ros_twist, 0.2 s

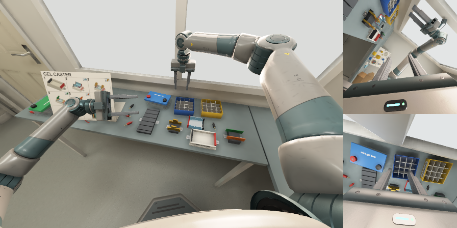R 734 -168 173, 0 0 -100, -27 -96 0, 60. L 537 91 241, -9 -100 0, 71 -7 71, 60. Camera 134 -11 600, 66 -10 -74, -15 -99 0

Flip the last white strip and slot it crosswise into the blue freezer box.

finished: true
